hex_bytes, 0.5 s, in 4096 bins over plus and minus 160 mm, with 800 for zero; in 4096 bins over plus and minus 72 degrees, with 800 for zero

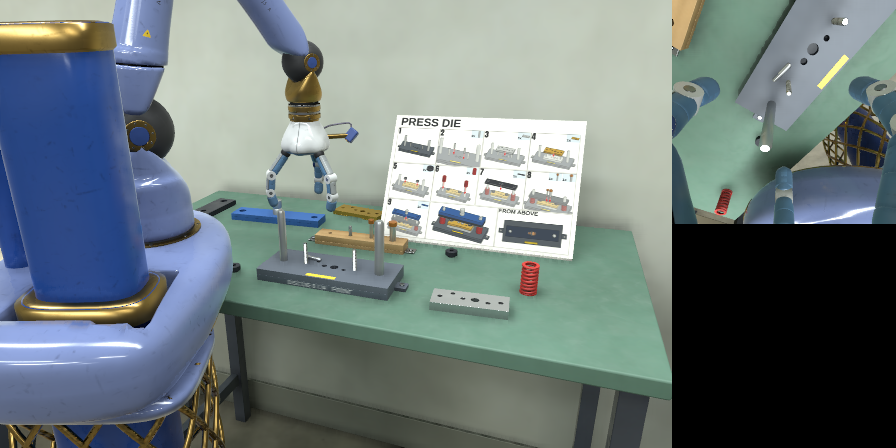R -63 308 1008, -1 100 0, -30 0 -96, 115, tips 0 -65 147, 57 33 147, -56 32 147. Base. Camera 469, -1 34 94, 100 3 0

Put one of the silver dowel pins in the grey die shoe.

8028008A780080080072A8008948037497908008B87917F3800800800
